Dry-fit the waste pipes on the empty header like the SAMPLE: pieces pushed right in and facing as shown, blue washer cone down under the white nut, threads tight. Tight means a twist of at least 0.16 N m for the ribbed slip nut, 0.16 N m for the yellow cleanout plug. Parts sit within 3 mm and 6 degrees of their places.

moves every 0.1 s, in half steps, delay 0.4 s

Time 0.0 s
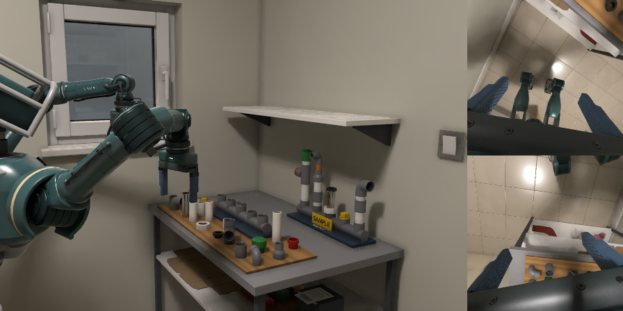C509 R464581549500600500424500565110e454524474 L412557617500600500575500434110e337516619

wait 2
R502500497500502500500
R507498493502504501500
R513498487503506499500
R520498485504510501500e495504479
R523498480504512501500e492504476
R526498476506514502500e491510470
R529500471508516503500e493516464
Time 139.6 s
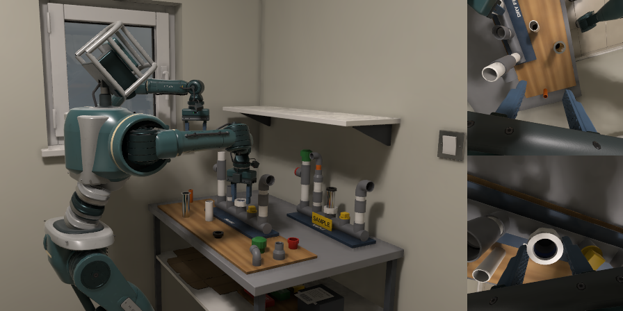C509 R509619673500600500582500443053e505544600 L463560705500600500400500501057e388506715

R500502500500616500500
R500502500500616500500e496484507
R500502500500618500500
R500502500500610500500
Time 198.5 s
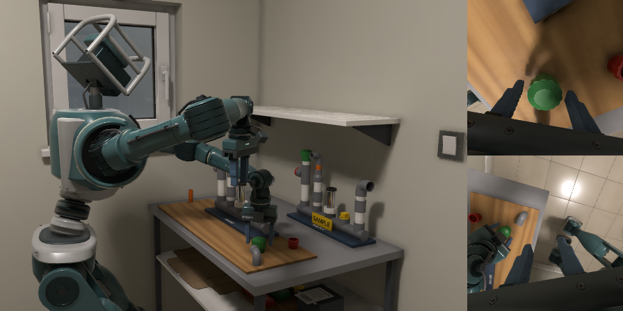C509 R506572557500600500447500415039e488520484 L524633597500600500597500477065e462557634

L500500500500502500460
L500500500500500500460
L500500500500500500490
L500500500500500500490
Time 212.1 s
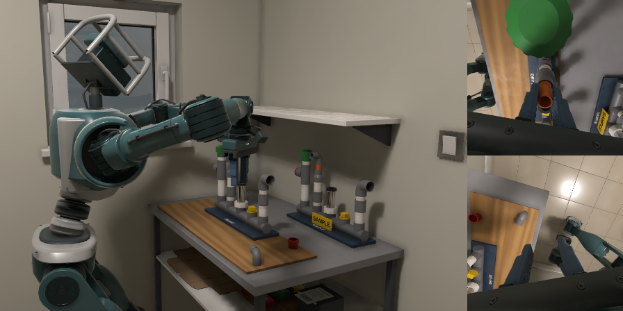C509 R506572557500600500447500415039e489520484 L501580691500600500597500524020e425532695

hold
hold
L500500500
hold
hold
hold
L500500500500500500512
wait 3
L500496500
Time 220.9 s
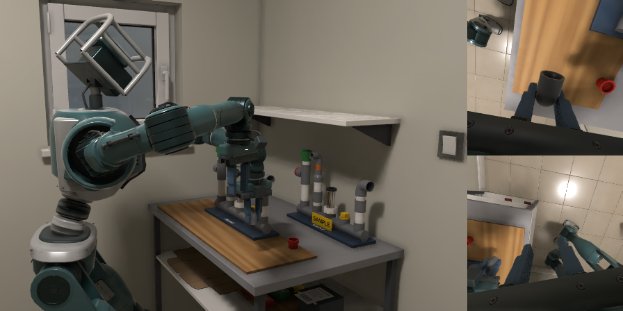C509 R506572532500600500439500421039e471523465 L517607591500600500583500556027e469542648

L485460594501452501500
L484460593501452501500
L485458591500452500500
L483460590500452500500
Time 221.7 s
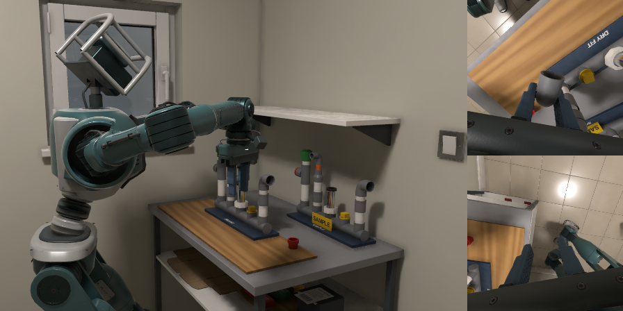C509 R506572532500600500439500421039e471523465 L510589631500600500528500596027e452531679

L484458596500456500500
L485456597500458500500e455484529
L482456597501460501500e456484525
L483456600501462501500e459488522
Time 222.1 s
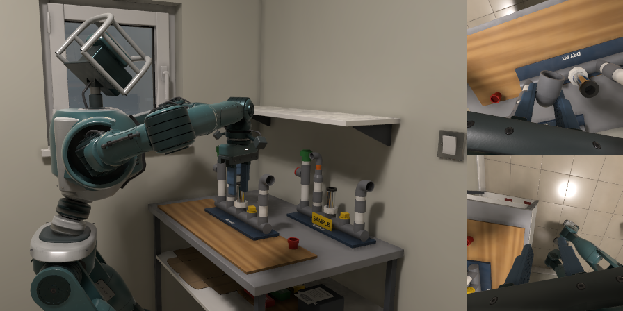C509 R506572532500600500439500421039e471523465 L507580651500600500493500600027e442528689

L483458603500468500500e463492520
L484462599500472500500e470494516
L486476581501482501500e477496511
L489492560501492501500
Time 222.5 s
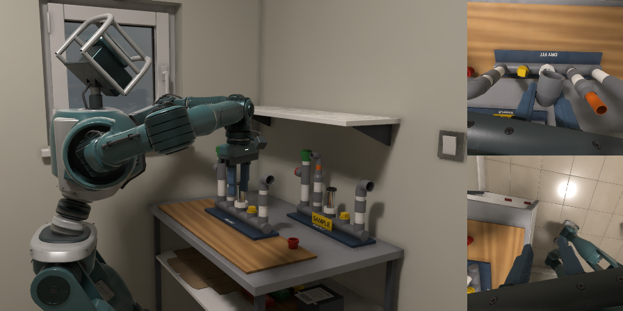C509 R506572532500600500439500421039e471523465 L503571672500600500464500593027e432525695

L495498533
hold
L500500500
hold
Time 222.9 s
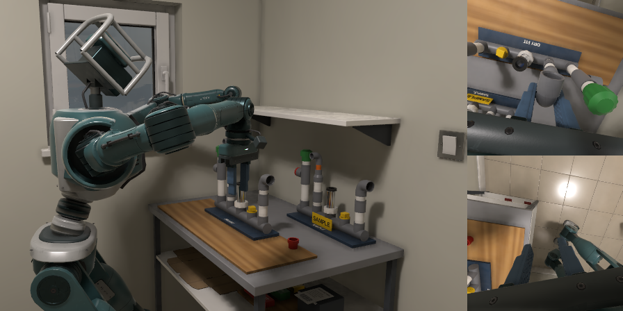C509 R506572532500600500439500421039e471523465 L501566689500600500451500587027e427525697

L500502500
L500510500
L501522499
L501528499
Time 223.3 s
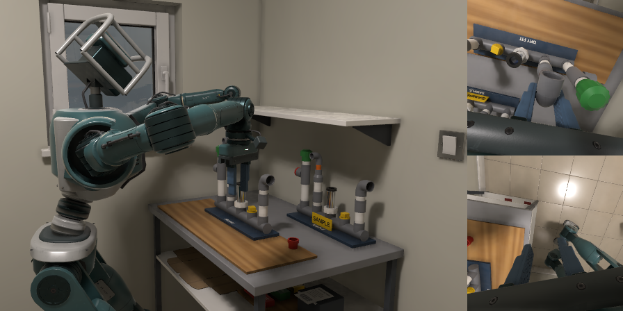C509 R506572532500600500439500421039e471523465 L500566691500600500451500587027e427525697

L500530500500502497500
L499532501
L500532500500500500500
L500526500
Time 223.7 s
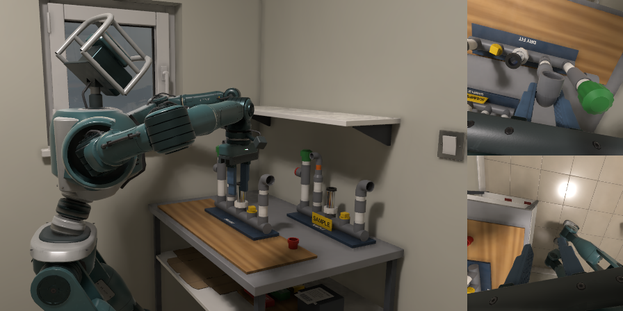C509 R506572532500600500439500421039e471523465 L501569690500600500451500587027e427526698

L500520500
L500512500
hold
hold
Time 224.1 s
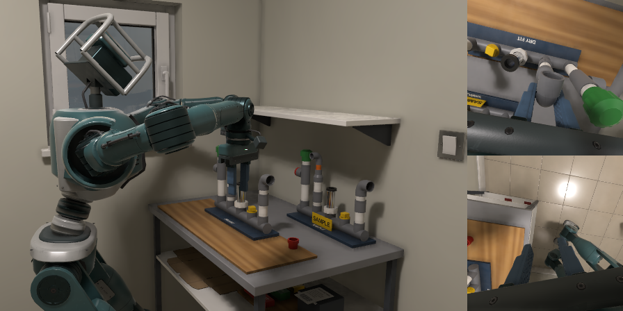C509 R506572532500600500439500421039e471523465 L500576691500600500452500588027e426529699

hold
L501502501
hold
hold
hold
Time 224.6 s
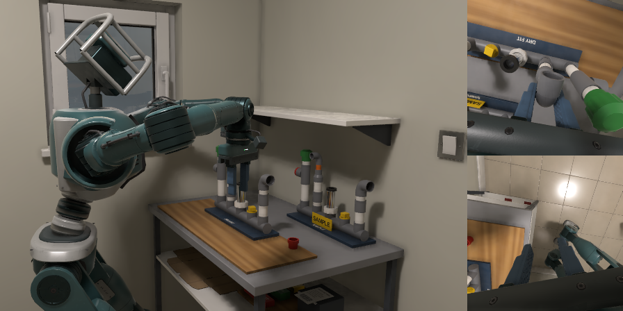C509 R505572532500600500439500421039e471523465 L500576690500600500452500588027e426529699

L500500500
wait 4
L500500500500500500512
hold
hold
hold
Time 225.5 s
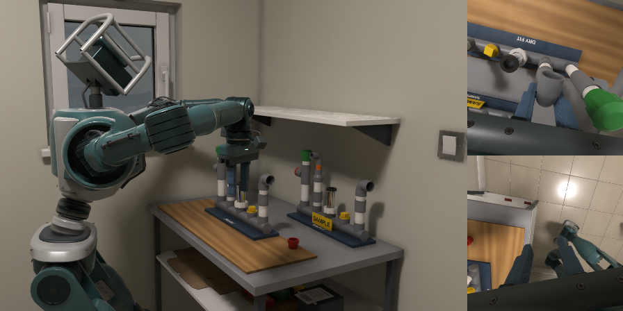C509 R506572532500600500439500421039e471523465 L501576691500600500452500588027e426529699

L500488500
L500468500
L500434500
L501404499
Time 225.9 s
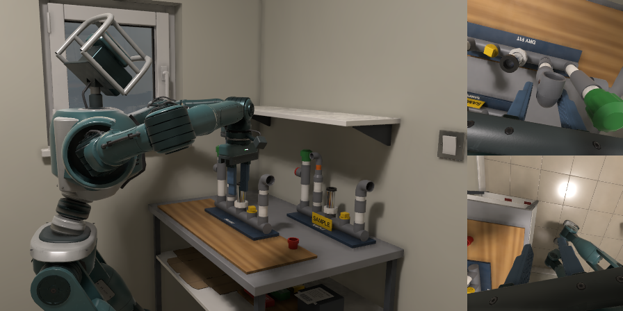C509 R506572532500600500439500421039e471523465 L501576691500600500452500588039e426529699

L503406476501500496514
L508440437507500490500
L514488410511500485500
L516530401512500481500
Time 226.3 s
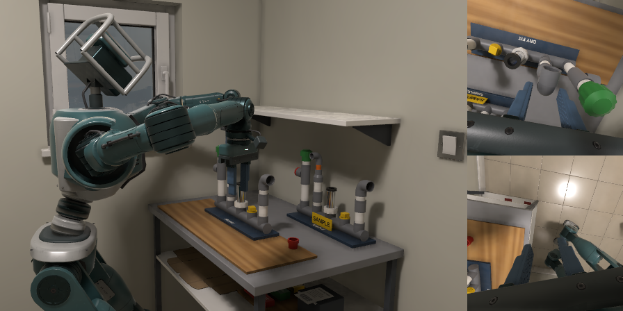C509 R506572532500600500439500421039e471523465 L500567691500600500452500588039e426527698

L516558401512500478500e504502498
L516566404512500478500e514504494
L521566405511500475500
L526566405514500472500
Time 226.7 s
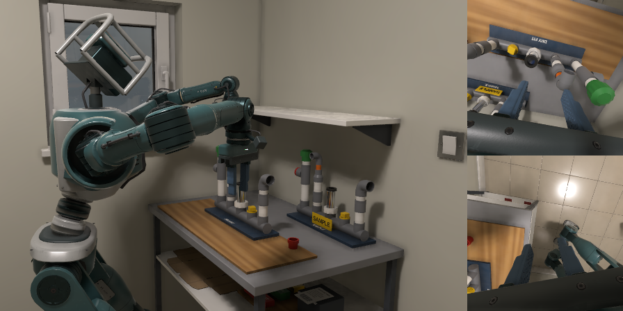C509 R506572532500600500439500421039e471523465 L503559674511599506452499588053e428522696

L531564409514500472500
L532562411514500472500
L536562412515502471500
L541562413515502471500e573514437
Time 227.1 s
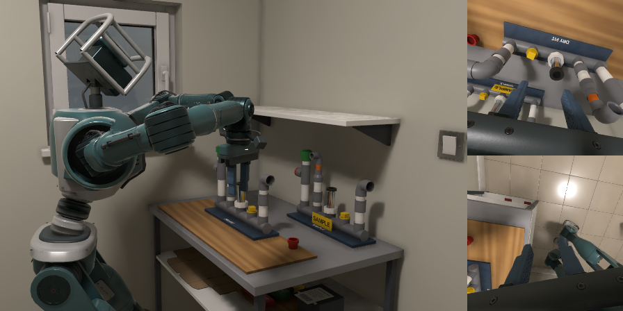C509 R506572532500600500439500421039e471523465 L507573654528595516451500587053e433523693

L545560414515500471500e577518424
L551558417515500471500e576526412
L552560418514500472500
L557560419516500474500
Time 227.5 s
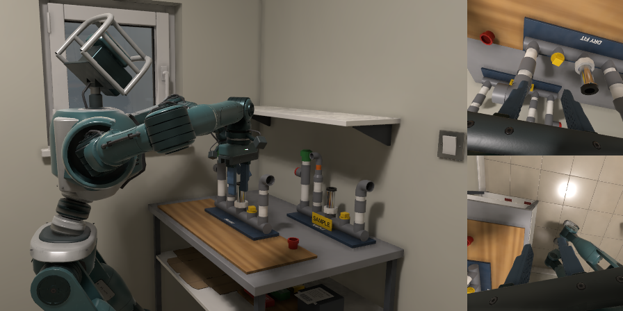C509 R506572532500600500439500421039e471523465 L515586635547585526452500588053e448526682

L560560422514500475500
L564562423513500477500
L567570434512500478500
L571576451510500480500e520570400
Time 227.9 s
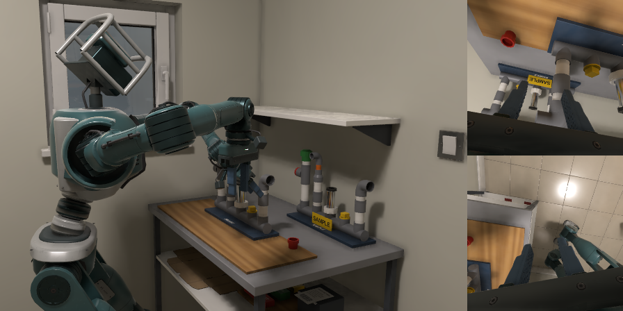C509 R506572532500600500439500421039e471523465 L526599617562570535451500587053e463533663

L567572474508500485500
L555560496505500491500
L534540510
L516518509
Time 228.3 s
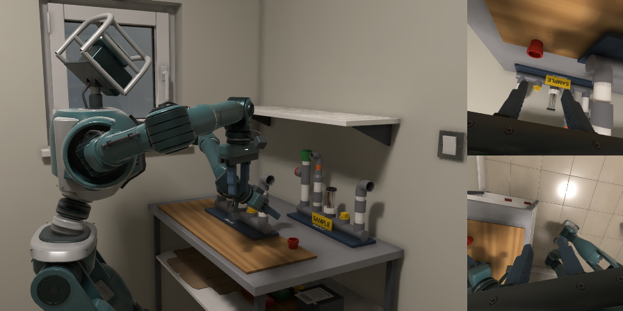C509 R506572532500600500439500421039e471523465 L540614603572557540451500587053e470548641

hold
hold
hold
hold
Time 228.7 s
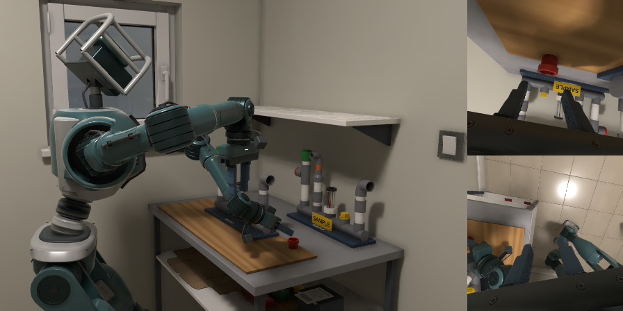C509 R506572532500600500439500421039e471523465 L547623602574553541451500587053e470556633

L500500503
L500500503
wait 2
L509512505
L518522510
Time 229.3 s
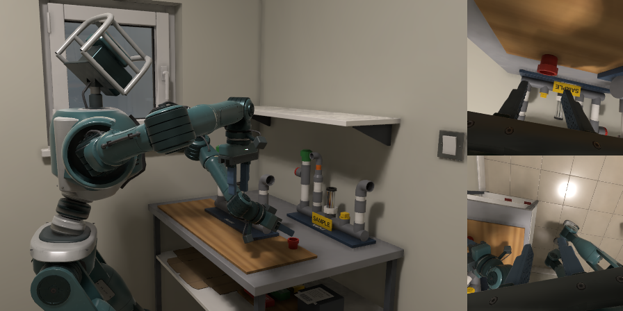C509 R506572532500600500439500421039e471523465 L547623603574553541451500587053e470556634

L523532513
L526532513
L523530513
L519524509
L510514507
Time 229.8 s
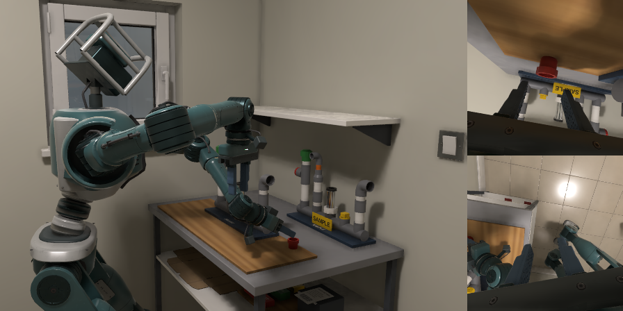C509 R506572532500600500439500421039e471523465 L550626604574553542451500587053e469559632

hold
hold
L500498500500500500460
L500500500500500500460
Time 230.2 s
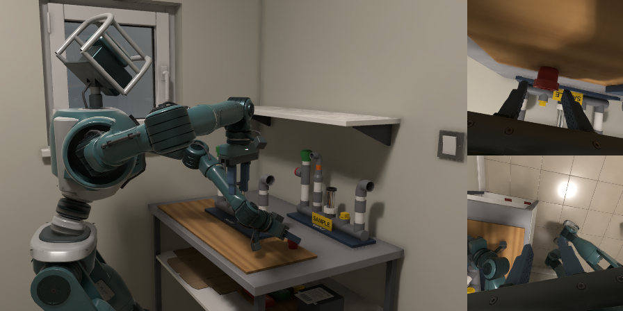C509 R506572532500600500439500421039e471523465 L555632607574553542451500587053e468564629

L500500500500500500460
L500500500500500500460
L500500500500500500490
L500500500500500500490
